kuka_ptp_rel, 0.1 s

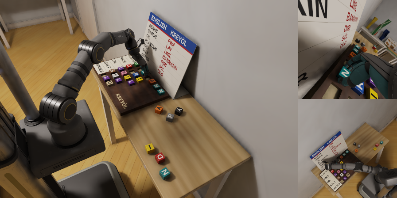R joints -39 60 -1 50 -33 89 137, 534 235 36, 17 0 -99, 1 -100 0, 30, tips 13 16 105, 18 59 106, 3 59 105. Torso joints 468. Base. Camera 102 -632 755, 34 64 -69, 88 -47 0

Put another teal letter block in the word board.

GRIP(37.8)
SET_thumb({thumb_x 0.0, thumb_y -1.2, thumb_z 0.0})
SET_index({index_x 0.0, index_y 3.4, index_z 0.1})
SET_middle({middle_x 0.0, middle_y 2.8, middle_z 0.0})
